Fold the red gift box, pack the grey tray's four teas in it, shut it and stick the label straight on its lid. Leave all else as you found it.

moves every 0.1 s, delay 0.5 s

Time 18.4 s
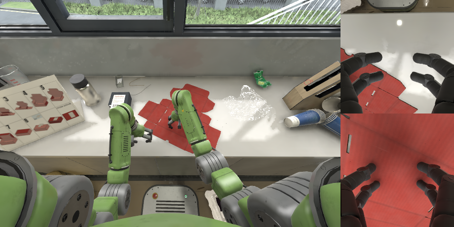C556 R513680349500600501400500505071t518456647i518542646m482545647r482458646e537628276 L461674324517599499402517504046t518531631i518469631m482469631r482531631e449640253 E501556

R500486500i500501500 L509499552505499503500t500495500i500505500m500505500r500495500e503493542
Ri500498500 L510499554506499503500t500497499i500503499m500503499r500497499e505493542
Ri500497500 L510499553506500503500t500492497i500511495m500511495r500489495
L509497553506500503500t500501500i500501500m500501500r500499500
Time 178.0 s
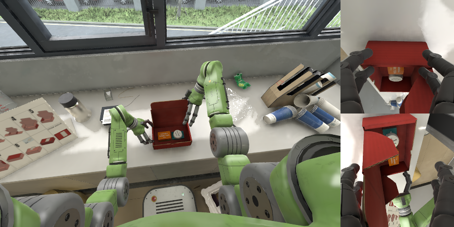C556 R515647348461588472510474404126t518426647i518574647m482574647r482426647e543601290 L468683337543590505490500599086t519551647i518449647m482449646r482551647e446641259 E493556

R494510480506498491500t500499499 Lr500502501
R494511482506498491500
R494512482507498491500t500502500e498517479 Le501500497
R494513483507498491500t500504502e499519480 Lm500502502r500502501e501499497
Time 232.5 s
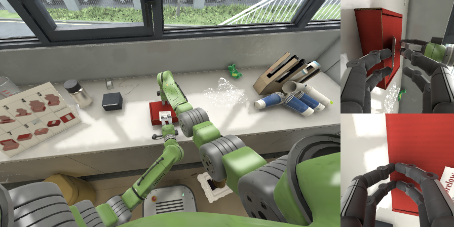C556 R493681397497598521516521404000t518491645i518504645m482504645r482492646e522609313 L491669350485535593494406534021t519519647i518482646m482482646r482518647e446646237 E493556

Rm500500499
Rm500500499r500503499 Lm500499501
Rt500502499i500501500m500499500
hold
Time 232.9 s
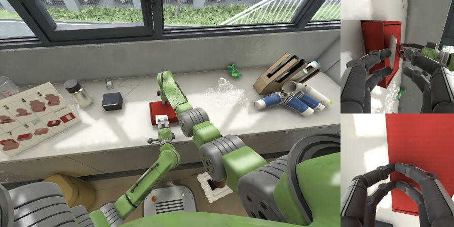C556 R493681397497598521516521404000t518491645i518504645m482504645r482492646e522609313 L489668346485534593494406534021t519519647i518482646m482482646r482518647e443645234 E493556

Rr500503499
hold
Lm500500499
hold
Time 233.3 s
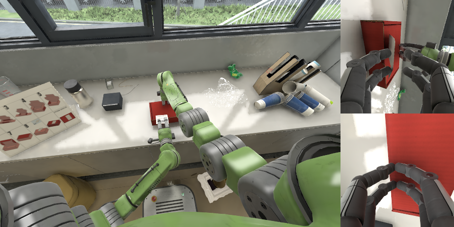C556 R493681397497598521516521404000t518491645i518503644m482505644r482492645e522609313 L489668346485534593494406534021t519519647i518482646m482482647r482518647e444645234 E493556

hold
hold
hold
hold
hold
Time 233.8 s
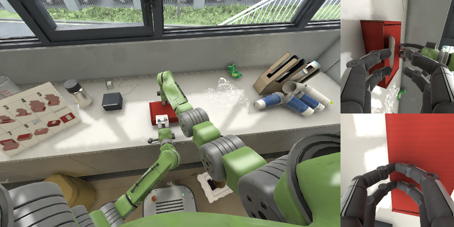C556 R493681397497598521516521404000t518491645i518504644m482505644r482492645e522609313 L489668346485534593494406534021t519519647i518482646m482481647r482518647e443645234 E493556

Lm500500501
hold
hold
Rr500504499
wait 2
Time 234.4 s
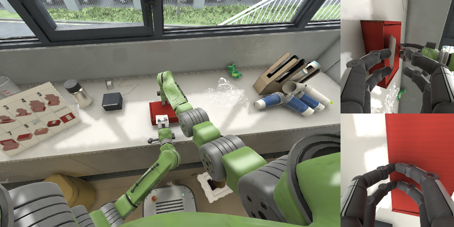C556 R493681397497598521516521404000t518491645i518504644m482505644r482492645e522609313 L489668346485534593494406534021t519519647i518482646m482481646r482518647e444645234 E493556

R505486499m500498500 Lt500495500i500504500m500501499r500496500
R511472500 L500500500r500495500
R522467504t500507497i500491496m500490496r500511495 L501500500t500494500i500504500m500501500r500495500
R533475505t500520489i500473483m500472483r500528482 L501500499t500494500i500504500r500495500
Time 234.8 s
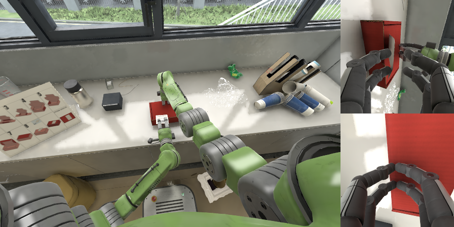C556 R493681397497598521516521404000t518491645i518504644m482505644r482492646e522609313 L489668346485534593494406534021t519519647i518482646m482481647r482518647e444645234 E493556

R540480507t500523485i500468476m500467476r500534476 Lt500495500i500504500r500495500
R539483507t500516491i500477485m500476485r500525485 L500501499t500494500i500504500r500495500
R525490505t500508495i500487492m500486492r500515491 Lt500495500i500504500r500495500
Rt500501499i500497498m500496498r500505497 Lt500496500i500504500r500495500
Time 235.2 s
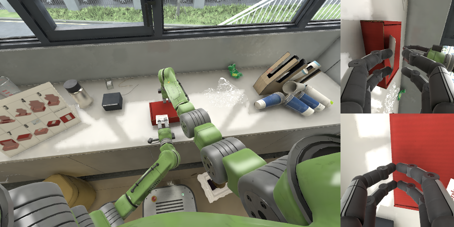C556 R497673397497598521516521404000t518492645i518505645m482505645r482493645e525609311 L489668346485534593494406534012t519514647i518485646m482482646r482514647e444645234 E493556

Rt500497500i500502501m500502500r500499499 Li500504500r500495500
Ri500502501m500502500 L500498500i500501500m500501500r500499500
R499498498 L502486505t500486492i500518490m500520491r500482490
Rt500507498i500492496m500492496r500509496 L506475512t500474483i500535477m500537479r500467476
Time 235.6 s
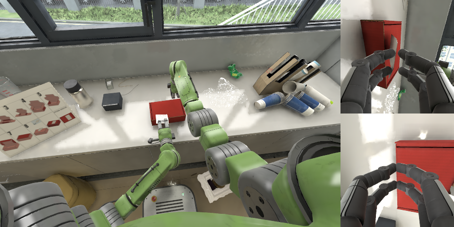C556 R511666400497598521516521404000t518493644i518504644m482504644r482494645e531609312 L489669347485534593494406534001t519506647i518490646m482482647r482509647e443645234 E493556

Rt500520490i500473483m500474483r500526484 L511479523t500467475i500544463m500543469r500460465
Rt500530480i500461467m500462468r500538469 L514492534500500501500m500539473r500463468
Rt500524484i500467474m500468475r500532475 L515501540
Rt500517489i500475483m500477484r500524484 L514505540m500538474r500464469
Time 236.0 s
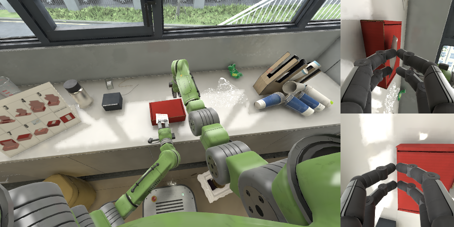C556 R511666400497598520516521403000t518490644i518506645m482507644r482492644e531608312 L489667347485534593494406534000t519504647i518492646m482486646r482502645e444645235 E493556

Rt500510494i500484490m500485491r500515492 L509512537
Rt500503498i500493496m500495497r500505497 L503518532
Rt500496501i500503502m500504502r500495502 L500515518
Ri500503502m500504502 L499506506
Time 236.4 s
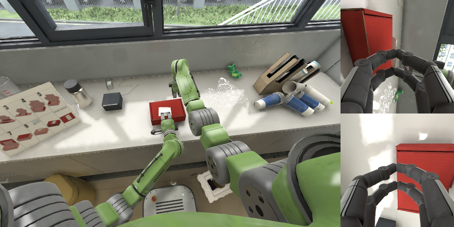C556 R511666400497598521516521403000t518494643i518503643m482504642r482495642e531608312 L494662360484534593495406534000t519502645i518493645m482490644r482500643e453645244 E493556

hold
Rt500506498i500492496m500493497r500508497
Rt500520490i500473482m500473483r500527484
Rt500530480i500461467m500460468r500540469 L500500499
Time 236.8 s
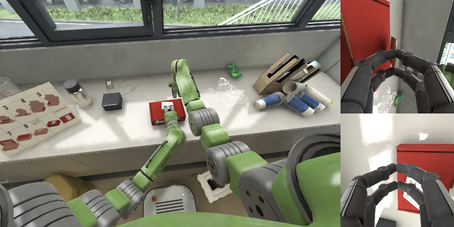C556 R511666400497598520516521403000t518492643i518504644m482506643r482493643e531609312 L497668373484534593495406534000t519502645i518493645m482490644r482500643e460643253 E493556

Rt500522486i500470477m500469478r500530479
Rt500514491i500478486m500478487r500522487
Rt500507495i500487492m500487493r500513493 L500499499
Rt500500499i500496498m500497499r500503499
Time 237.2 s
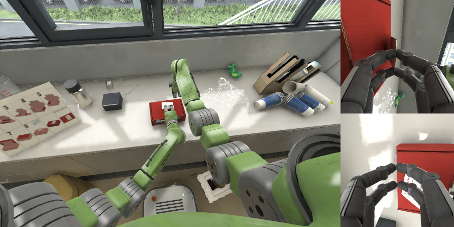C556 R511666400497598521516521403000t518493643i518504644m482505643r482494643e531609312 L497668373484534593495406534000t519502645i518493645m482490644r482500643e460643254 E493556

Rt500496502i500504502m500504502r500496502
Rr500496502 Li500544463m500537475r500464470
Rt500498501
Rt500511495i500484492m500485492r500515492
Rt500525485i500467476m500467477r500533477
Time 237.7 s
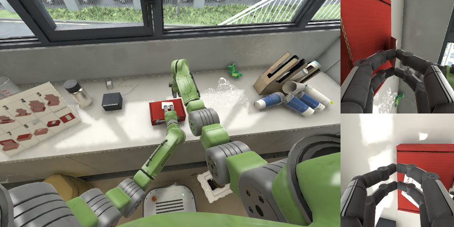C556 R511666400497598520516521403000t518492643i518504643m482505643r482494643e531609312 L497668373484534593495406534000t519502645i518493645m482490644r482500643e460643254 E493556

Rt500530479i500461465m500461466r500539467
Rt500524484i500467474m500468475r500532476
Rt500517489i500475482m500476483r500524484
Rt500510494i500483490m500485491r500516491
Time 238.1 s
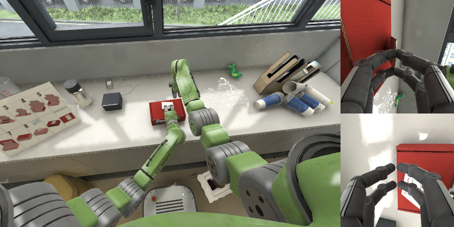C556 R511666400497598520516521403000t518491644i518505644m482506643r482493644e531609312 L497668373484534593495406534000t519502645i518493645m482490644r482500643e460643254 E493556

Rt500503498i500493496m500494497r500507497
Rt500497501i500502502m500503502r500497502
Rt500496501i500504502m500504502r500495502
Rr500496502
Rt500504499i500494498m500495498r500505498
Rt501519491i500475484m500475485r500525485
Rt501530482i500461468m500461470r500539470 Lt499469476i500544462m500537476
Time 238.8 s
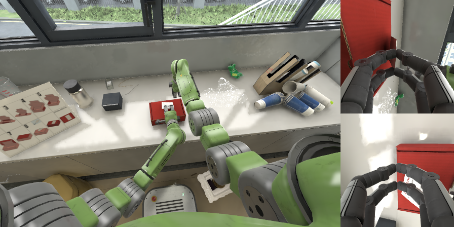C556 R511666400497598520516521403000t518492643i518504643m482505642r482494642e531609312 L497668373484534593495406534000t519502645i518493645m482490644r482500643e460643254 E493556

Rt500528482r500537471
Rt500521487i500470478m500472480r500529480
Rt500514491i500478485m500480487r500521487
Rt500507496i500486493m500488494r500512494
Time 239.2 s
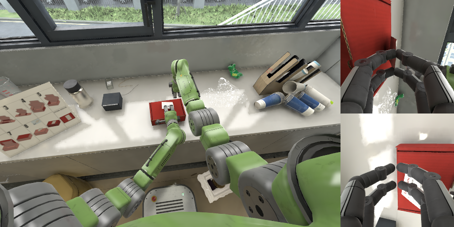C556 R511666400497598520516521403000t518491643i518504644m482506643r482493643e531609312 L497668373484534593495406534000t519502645i518493645m482490644r482500643e460643254 E493556

Rt500500499i500496498m500498499r500503499
Rt500495501i500503502m500505502r500496502
Rt500496501r500496502
hold
Rt500511495i500485491m500485492r500515492
Rt500525486i500467476m500467478r500533478
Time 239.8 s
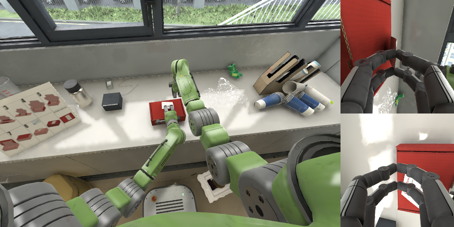C556 R511666400497598520516521403000t518493643i518504644m482505642r482494642e531609312 L497668373484534593495406534000t519502645i518493645m482490644r482500643e460643254 E493556

Rt500530479i500461465m500461467r500539467
Rt500523485i500467474m500468476r500532476 Li500544461m500536476r500465471
Rt500516490i500475482m500476484r500524484
Rt500510494i500483489m500485491r500516491
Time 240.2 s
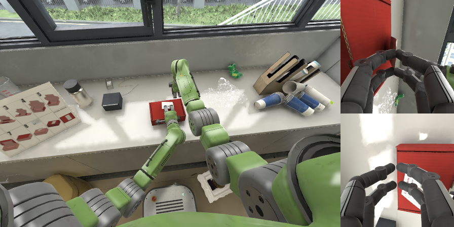C556 R511666400497598520516521403001t518489644i518506645m482509644r482491644e531609312 L497668373484534593495406534000t519502645i518493645m482490644r482500643e460643254 E493556

Rt500503498i500492496m500494497r500507497
Rt500496502i500502502m500503502r500497502
Rt500496502i500503503m500504503r500495503
Ri500503502r500496502
Rt500504499i500494497m500495498r500505498
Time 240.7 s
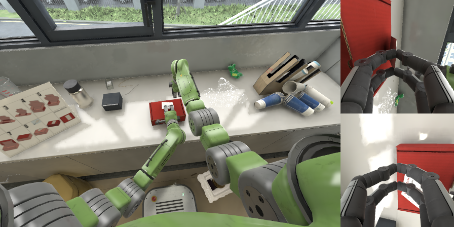C556 R511666400497598520516521403000t518494642i518504643m482505642r482494642e531609312 L497668373484534593495406534000t519502645i518493645m482490644r482500643e460643254 E493556

Rt500519491i500474483m500475485r500526485
Rt500530481i500461467m500461469r500540469
Rt500525484i500466473m500467475r500533475
Rt500517489i500474482m500475483r500525483
Rt500510494i500482490m500484491r500516491
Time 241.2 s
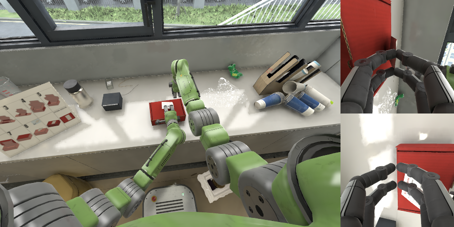C556 R511666400497598520516521403001t518490644i518507646m482508645r482490645e531609312 L497668373484534593495406534000t519502645i518493645m482490644r482500643e460643254 E493556

Rt500503498i500492496m500493497r500507497
Rt500497501i500502501m500503501r500497501 Li500545460m500536477
Rt500496501i500503502m500504502r500496502
hold
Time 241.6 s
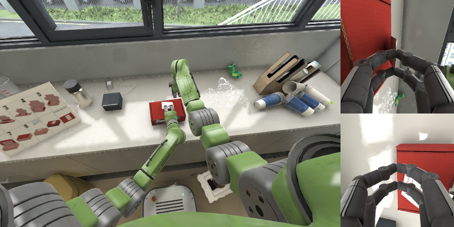C556 R511666400497598520516521403000t518493643i518504644m482505643r482494643e531609312 L497668373484534593495406534000t519502645i518493645m482490644r482500643e460643254 E493556

Rt500502499i500497499m500496499r500503499
Rt500517491i500477485m500476486r500524486 L500498498
Rt500529482i500462469m500462471r500538471 L500495497
Rt500527482i500464469m500464471r500537471 L501493496
Rt500519488i500471479m500472480r500529480 L501492496
Rt500512493i500479487m500480488r500520488 L501493496500498500500
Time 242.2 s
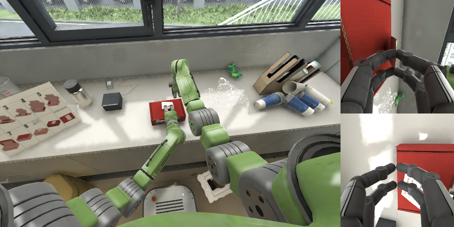C556 R511666400497598520516521403001t518490644i518506645m482508644r482491644e531609312 L497668373484534593495406534000t519502645i518493645m482490644r482500643e460643254 E493556

Rt500506496i500488493m500489494r500511494 L501493497500496500500
Rt500499500i500498499m500498499r500502499 L501492497500494500500
Rt500496502i500504502m500504502r500496502 L501492498500493500500
Rm500504502r500496502 L501494498500494500500
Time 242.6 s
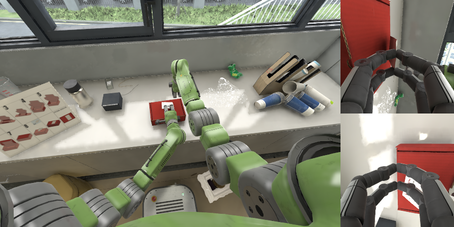C556 R511666400497598520516521403000t518494642i518504643m482504642r482495642e531609312 L497666372484534593494406534000t519502645i518493645m482490644r482500643e459643253 E493556

Rt500498501m500503501
Rt500512494i500482490m500483491r500517491
Rt500526485i500465475m500466476r500534476
Rt500530479i500461465m500461467r500539467 Li500545459m500536478r500466472
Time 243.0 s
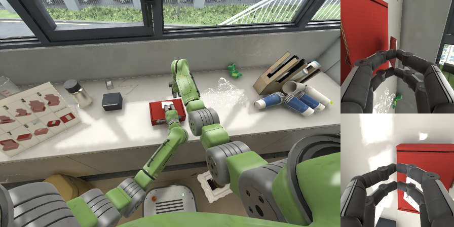C556 R511666400497598520516521403000t518492643i518504644m482505643r482493643e531609312 L497664371479534591492406534000t519502645i518493645m482490644r482500643e462643255 E493556

Rt500523485i500468475m500469476r500532476
Rt500516490i500475483m500477485r500524485
Rt500509494i500484490m500486491r500515491
Rt500502498i500493496m500495497r500506497
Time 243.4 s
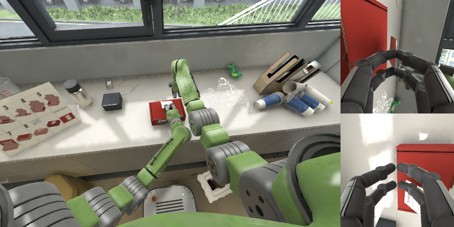C556 R511666400497598520516521403000t518493643i518504644m482505643r482494643e531609312 L497663371475534591491406533000t519502645i518493645m482490644r482500643e463642255 E493556

Rt500496501i500503502m500504502r500496502
Rt500496502m500504503r500496503
Ri500503502
Rt500508497i500488494m500489495r500511495
Rt500522488i500470479m500470480r500530480
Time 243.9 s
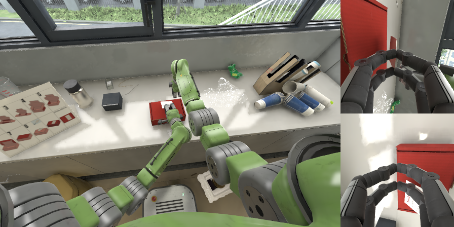C556 R511666400497598520516521403000t518494642i518504643m482505642r482494642e531609312 L497663371475534591491406533000t519502645i518493645m482490644r482500643e463642255 E493556

Rt500530480i500461467m500461468r500539468
Rt500522486i500470477m500470478r500530478
Rt500515491i500478485m500479486r500521486
Rt500508495i500486492m500488493r500513493
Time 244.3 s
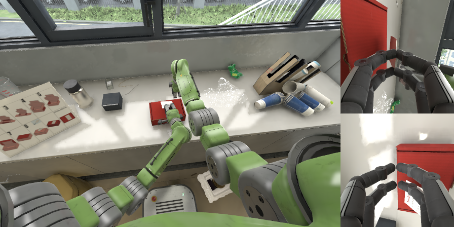C556 R511666400497598520516521403001t518490644i518506645m482508645r482490645e531609312 L497663371475534591491406533000t519502645i518493645m482490644r482500643e463642255 E493556

Rt500501499i500495498m500497499r500503499
Rt500495501i500504502m500505502r500495502
Rt500496501m500504502
Ri500503502
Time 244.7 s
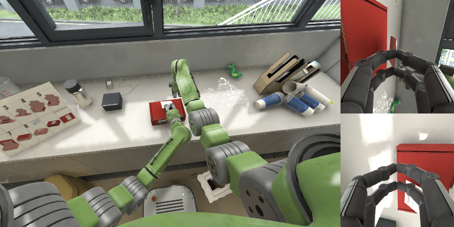C556 R511666400497598520516521403000t518494642i518504643m482504642r482494642e531609312 L497663371475534591491406533000t519502645i518493645m482490644r482500643e463642255 E493556

Rt500509497i500488494m500489495r500512495 Li500545458m500535478r500466473
Rt500523488i500469479m500470480r500530481
Rt500531479i500460464m500460466r500540467
Rt500525483i500466471m500466473r500534474
Rt500517489i500473480m500474482r500526483
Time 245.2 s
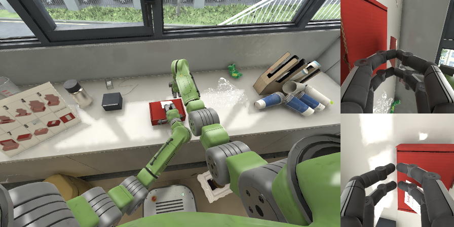C556 R511666400497598520516521403002t518489643i518507645m482508644r482490644e531609312 L497663371475534591491406533000t519502645i518493645m482490644r482500643e463642255 E493556

Rt500511494i500481488m500483490r500517490
Rt500504498i500490495m500492496r500508496
Rt500497501i500499500m500501501r500499501
Rt500495502i500503502m500505503r500495503
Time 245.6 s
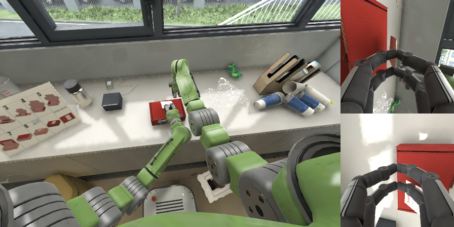C556 R511666400497598520516521403000t518495642i518504644m482504642r482495642e531609312 L497663371475534591491406533000t519502645i518493645m482490644r482500643e463642255 E493556

Rm500504502 L499504501
Rt500502498i500496498m500496498r500503498 L499509504501500499500
Rt500518490i500476484m500476485r500524485 L499513504
Rt500529481i500462468m500462470r500539470 L500514501
L500514497
Rt500519488i500471479m500472481r500528481 L501513495
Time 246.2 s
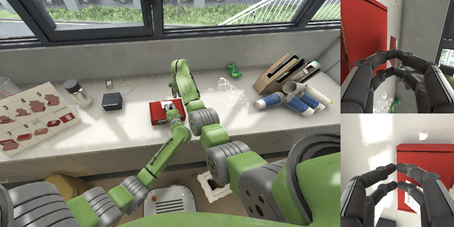C556 R511666400497598520516521403001t518490644i518506645m482508644r482491644e531609312 L497663371475534591491406533000t519502645i518493645m482490644r482500643e463642256 E493556

Rt500513493i500479487m500480488r500519489 L500513494
Rt500506497i500487494m500489495r500511495 L500513495
Rt500499500i500497499m500498500r500501500 L500509496
Rt500495502i500503502m500505503r500495503 L500503498
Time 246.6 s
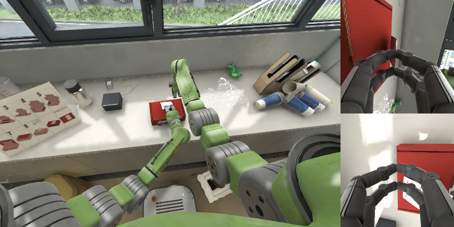C556 R511666400497598520516521403000t518495641i518504643m482504641r482495641e531609312 L497669372475534591490406533000t519502645i518493645m482490644r482500643e463642256 E493556

Rm500504502r500496502
hold
Rt500511495i500485492m500485492r500516492 Lt500468475
Rt500525486i500467476m500467477r500533478
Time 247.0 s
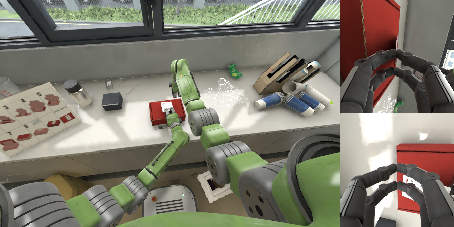C556 R511666400497598520516521403000t518493642i518504644m482505643r482494642e531609312 L498674371476534591490406532000t519502645i518493645m482490644r482500643e463643256 E493556

Rt500530479i500461465m500461466r500539467
Rt500523485i500467474m500468476r500532476 L499499499
Rt500516490i500475482m500476484r500524484
Rt500510494i500483489m500484491r500515491
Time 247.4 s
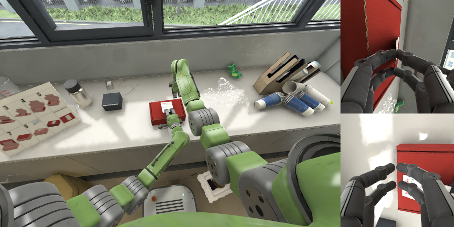C556 R511666400497598520516521403000t518491643i518504644m482506643r482493643e531609312 L498674371476534591490406533000t519502645i518493645m482490644r482500643e463643256 E493556

Rt500503498i500492496m500493497r500506497
Rt500496502i500501502m500503502r500497502
Rt500496502i500503503m500505503r500496503
Ri500503502m500504502r500497502
Rt500505498i500492496m500493497r500507497
Rt500520489i500473481m500473483r500527483
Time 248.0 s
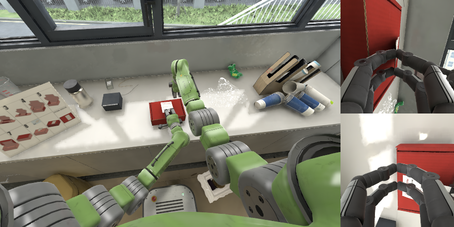C556 R511666400497598520516521403000t518493642i518504643m482504642r482494642e531609312 L497674371476534591490406533000t519502645i518493645m482490644r482500643e463643256 E493556

Rt500530480i500461466m500460468r500540468
Rt500523485i500468474m500468476r500532476
Rt500516491i500476484m500476485r500524485
Rt500509495i500484491m500485492r500515492
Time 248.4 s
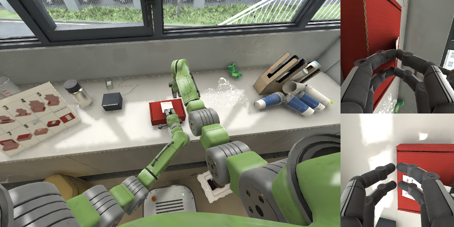C556 R511666400497598520516521403000t518491643i518505645m482507644r482492644e531609312 L497674371476534591490406533000t519502645i518493645m482490644r482500643e463643256 E493556

Rt500502499i500494497m500494498r500506498
Rt500495502i500503502m500504502r500496502 Li500545457m500534479r500466474
Ri500503502m500504502r500496502
hold
Rt500510495i500486492m500487493r500513493
Rt500524487i500469478m500469479r500531479
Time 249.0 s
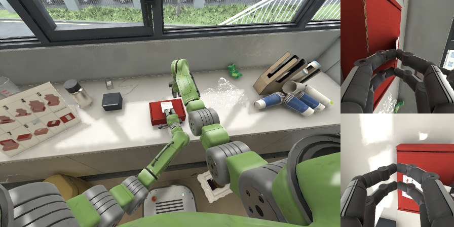C556 R511666400497598520516521403000t518493642i518504644m482505643r482494643e531609312 L497674371476534591490406533000t519502645i518493645m482490644r482500643e463643256 E493556

R492502496t500530480i500461466m500461467r500539468
R482506492t500522486i500469476m500470477r500530478
R475509488t500515490i500477484m500478485r500522486
R473509488t500508495i500485491m500487492r500513493
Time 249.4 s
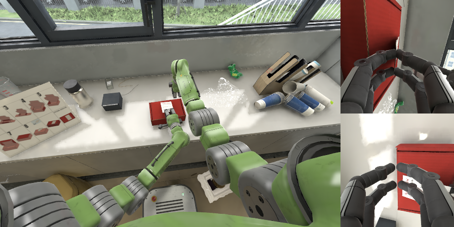C556 R511666400497598520516521403000t518491643i518504644m482506644r482493644e531609312 L497674371476534591490406533000t519502645i518493645m482490645r482500644e463643256 E493556

R473510488t500501499i500494497m500496498r500504498
R473510489t500495502i500503503m500505503r500495503
R480516491500501501500i500503502m500504502 L500499499
R487522494
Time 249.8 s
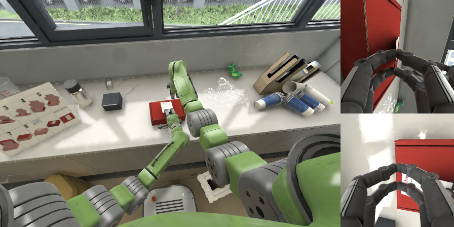C556 R505669398497598520516521403000t518495642i518504644m482504642r482495642e528610311 L497674371476534591490406533000t519502645i518493645m482490645r482500644e463643256 E493556

R494522496t500509496i500488493m500488494r500512494
R498517498t500523488i500470479m500470480r500530480
R500513499t500530480i500461466m500461468r500539468
R501513498t500522487i500469477m500470479r500530479
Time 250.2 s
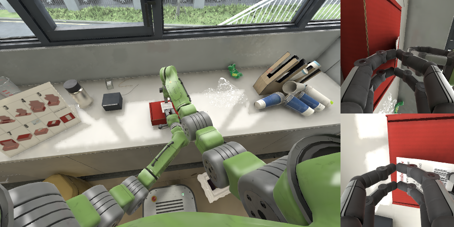C556 R495674394497598520515521403000t518490644i518506645m482508644r482491644e524611309 L497674371476534591490406533000t519502645i518493645m482490645r482500644e463643256 E493556

R501511498t500515491i500478486m500479487r500522487
Rt500508495i500487493m500488494r500513493
Rt500501499i500496500m500497500r500503499
Rt500496501i500505503m500506503r500496502
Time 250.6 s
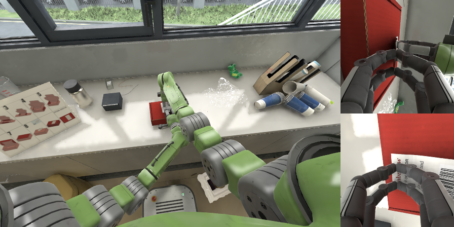C556 R493681394497598520515521403000t518494642i518503643m482504641r482494642e523612309 L497674371476534591490406533000t519502645i518493645m482490645r482500644e463643256 E493556

hold
Li500545456m500533480r500465472
R501510497t500504498i500499501m500499500r500505498
Rt500517490i500482489m500482489r500523486
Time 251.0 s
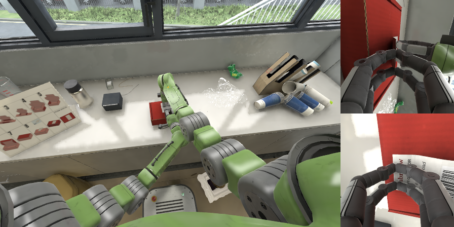C556 R493682395496598521515522404000t518492643i518503642m482504641r482493642e523612310 L497674372476534591490406533000t519502645i518493645m482491644r482500644e463643257 E493556

Rt500528481i500468474m500469475r500536471
Rt500522486i500474481m500475481r500531478
Rt500528481i500467472m500468474r500538470 Lt500473481i500540467m500528485r500471479
Rt500529482i500466473m500467475r500539471 Lt500489494i500518490m500511495r500488493
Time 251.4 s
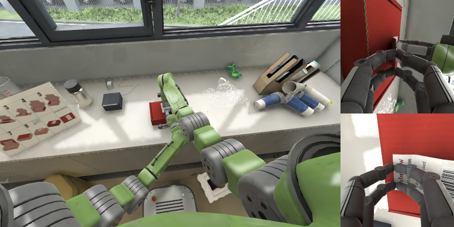C556 R493682395496598522515522404000t518489643i518503642m482504641r482490643e523612310 L497674372476534591490406533000t519502645i518493645m482490645r482500644e463643257 E493556

Rt500530482i500465473r500540471 Lt500501500i500500501m500500501r500500501
Rt500530482i500464473m500466475r500541471 Lt500501500i500499500m500499500r500501500
Rt500531482i500463472m500465475 Lt500501500i500499500m500499500r500501500
Rt500531481i500462471m500464474r500541470 Lt500502499i500498499m500499499r500501499
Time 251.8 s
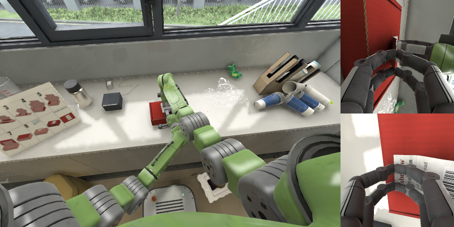C556 R493682395496598522515522404000t518492641i518501640m482501639r482492641e523612310 L497674371476534591490406533000t519502645i518493645m482490645r482500644e463643256 E493556

Ri500461469m500463472r500542468 Lt500506500i500495500m500495500r500506500
Rt500532480 Lt500512500i500489500m500488500r500516500
Rt500532479i500460468m500462471r500543467 Lt500511501i500487501m500489501r500515501
Rt500533479 Li500488501m500494501
